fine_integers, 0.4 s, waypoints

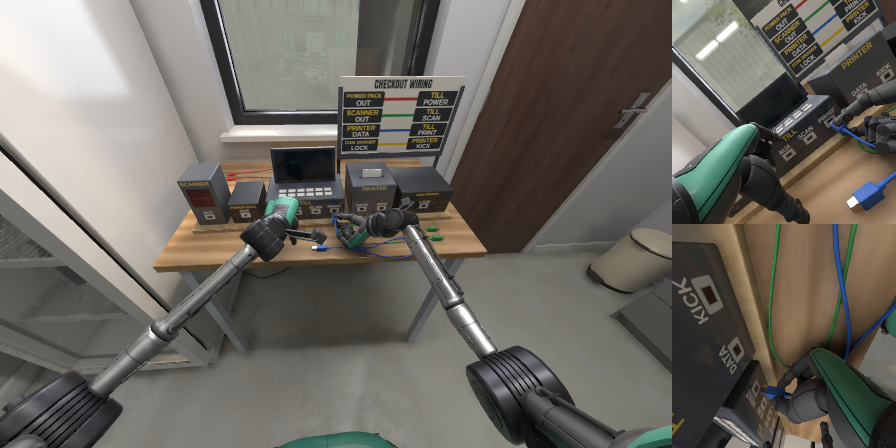R 652 -68 847, 67 74 -2, -4 0 -100, 3, tips 15 33 125, 17 57 126, 6 45 63, -10 43 56, -22 42 51. L 628 51 874, 49 -8 -87, -86 13 -50, 72, tips 15 12 123, 15 -106 124, 6 -44 75, -10 -40 67, -22 -39 60. Base. Head -6 34. Camera 147 -9 1293, 74 -8 -67, -10 -99 1
65226,-6807,84710,-15022,6075,-5466,273,1458,3325,12473,1674,5715,12613,629,4480,6296,-1011,4269,5567,-2195,4180,5099,62792,5059,87441,-17949,20800,-5596,7201,1510,1229,12299,1542,-10552,12378,595,-4392,7477,-1019,-4033,6655,-2166,-3908,6009,0,0,0,-1005,6013

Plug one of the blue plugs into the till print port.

65513,-7074,84746,-15058,6384,-5360,0,1586,4428,12174,1813,4607,12225,624,4484,6291,-1017,4199,5627,-2154,4161,5122,62753,5102,87426,-17951,20802,-5593,7154,1502,1195,12310,1567,-10563,12422,587,-4304,7521,-1024,-4050,6649,-2143,-3908,6006,-32,12,-1,-1007,6013
